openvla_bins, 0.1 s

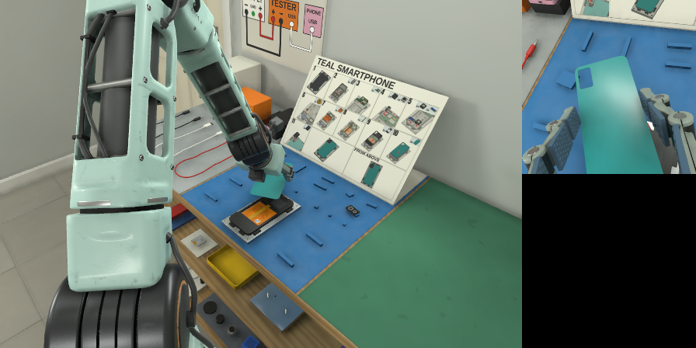R 29 -3 953, 20 22 96, 96 18 -24, 76. Base. Camera 647, 0 -80 -60

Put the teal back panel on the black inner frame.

125 133 123 128 139 136 131 128 128 128
